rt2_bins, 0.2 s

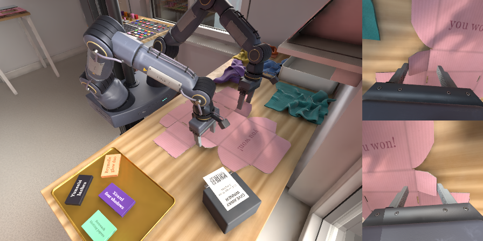R 556 -61 49, 0 15 -99, 0 -99 -15, 72. L 557 211 49, 0 -15 -99, 1 -99 15, 72. Base. Camera 854 -475 606, -52 51 -68, 72 70 -3

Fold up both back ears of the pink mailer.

0 128 139 144 160 128 127 93 128 117 144 96 128 128 93 128 128 128
